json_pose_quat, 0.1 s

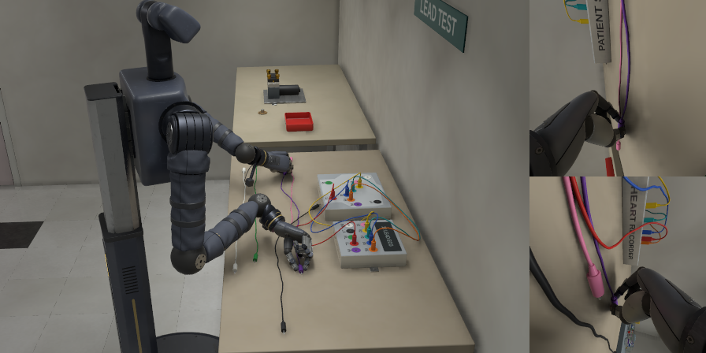R 352 -264 11, -20 -75 -63, 95 -30 5, 1, tips 14 35 124, 16 59 126, 6 44 73, -10 40 65, -21 39 59. L 546 355 11, 47 62 -62, -82 57 -6, 0, tips 13 -36 124, 16 -59 126, 7 -43 71, -10 -40 64, -21 -39 57. Base. Camera -218 -1632 1008, 29 85 -43, 94 -34 -2
{"right": {"position": [0.352, -0.264, 0.011], "rotation": [0.273, 0.734, 0.525, -0.333], "gripper": 0.001, "thumb": [0.014, 0.035, 0.124], "index": [0.016, 0.059, 0.126], "middle": [0.006, 0.044, 0.073], "ring": [-0.010, 0.040, 0.065], "little": [-0.021, 0.039, 0.059]}, "left": {"position": [0.546, 0.355, 0.011], "rotation": [0.395, -0.430, 0.792, 0.179], "gripper": 0.000, "thumb": [0.013, -0.036, 0.124], "index": [0.016, -0.059, 0.126], "middle": [0.007, -0.043, 0.071], "ring": [-0.010, -0.040, 0.064], "little": [-0.021, -0.039, 0.057]}, "base": [0.000, 0.000, 0.000]}

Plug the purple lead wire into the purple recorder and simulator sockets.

{"right": {"position": [0.352, -0.263, 0.010], "rotation": [0.271, 0.734, 0.526, -0.334], "gripper": 0.000, "thumb": [0.015, 0.045, 0.120], "index": [0.018, 0.047, 0.121], "middle": [0.006, 0.044, 0.070], "ring": [-0.010, 0.040, 0.062], "little": [-0.021, 0.039, 0.056]}, "left": {"position": [0.545, 0.356, 0.008], "rotation": [0.391, -0.426, 0.796, 0.179], "thumb": [0.016, -0.045, 0.121], "index": [0.018, -0.047, 0.122], "middle": [0.007, -0.043, 0.068], "ring": [-0.010, -0.040, 0.062], "little": [-0.020, -0.040, 0.055]}}
